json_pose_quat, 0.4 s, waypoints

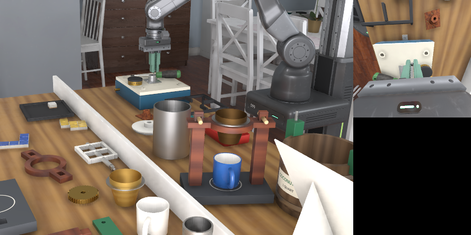R 473 -303 923, 0 0 -100, 100 3 0, 8. Base. Camera 1314 1323 1403, -47 -81 -34, -87 49 4
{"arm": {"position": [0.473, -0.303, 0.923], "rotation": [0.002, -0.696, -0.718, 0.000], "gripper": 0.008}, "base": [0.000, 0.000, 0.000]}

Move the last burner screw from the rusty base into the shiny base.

{"arm": {"position": [0.443, -0.352, 0.897], "rotation": [0.001, -0.711, -0.703, 0.004], "gripper": 0.000}}
